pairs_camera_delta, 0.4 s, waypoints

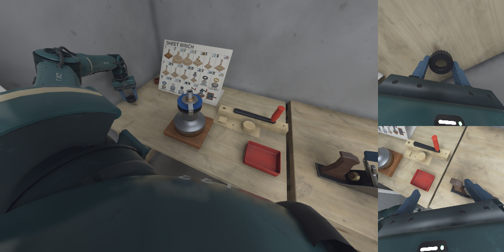R 457 59 277, -11 1 99, 99 -12 11, 110. L -347 -167 753, 2 66 75, -96 23 -18, 55. Base. Head 41 49. Camera 496, 0 -66 -75

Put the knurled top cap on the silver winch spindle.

R: position x=+0 y=+0 z=+0 | L: position x=+120 y=-39 z=-84 rotation rx=-0.6 ry=-14.9 rz=-16.7 grip=-10 | base forward=+0 left=+0 turn_left=+0.0
